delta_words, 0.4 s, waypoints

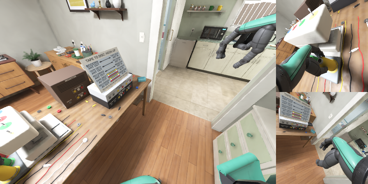R 305 112 303, -3 99 14, -27 -14 95, 44, tips 16 17 125, 24 76 125, 6 76 125, -10 40 66, -21 39 59. L -633 533 84, 0 100 1, 14 1 -99, 34, tips 16 -20 124, 24 -69 125, 6 -70 125, -10 -43 56, -22 -42 51. Base. Head -15 38. Camera 656, 1 65 76, 100 -1 0

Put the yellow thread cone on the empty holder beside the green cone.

R down 1 near 1 open 1t500500500i500500500m500500500r500500499l500500500 L right 2 tipright 1 close 14t501483496i498511497m500508497r500500500l501501500 B500500501
